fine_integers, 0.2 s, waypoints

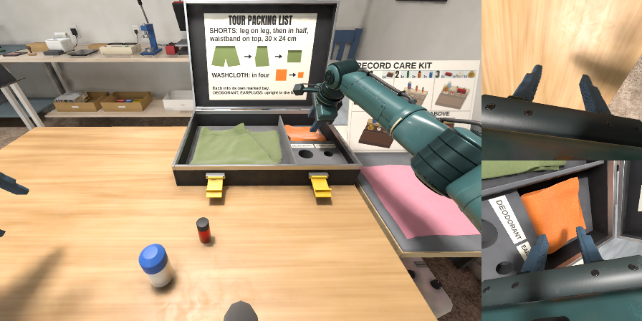R 744 -239 882, 50 2 -86, 86 -1 50, 45. L 333 381 939, 34 -1 -94, -94 0 -34, 60. Base. Head 0 38. Camera 116 0 1210, 79 0 -62, 0 -100 0
74428,-23940,88219,19381,19237,5400,4485,33337,38109,93887,-20396,20334,-3608,6005,0,0,0,3,6628

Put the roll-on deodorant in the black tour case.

72521,-23736,90413,19501,19350,5228,4485,33322,38107,93899,-20394,20329,-3604,6005,-10,14,1,18,6621
